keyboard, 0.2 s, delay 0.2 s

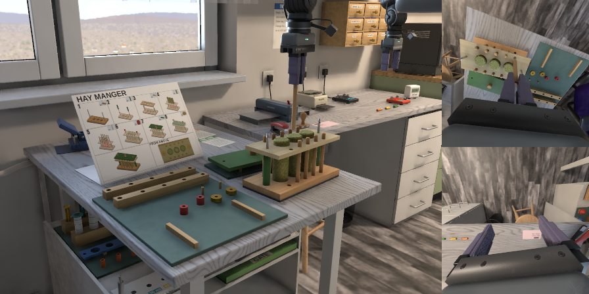R 739 211 1823, 0 100 0, -70 0 -71, 94. L 205 164 1124, 0 100 0, -68 -1 -73, 11. Base. Camera 1253, 0 30 95, 100 0 0

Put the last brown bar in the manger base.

L> a1 f13 x11
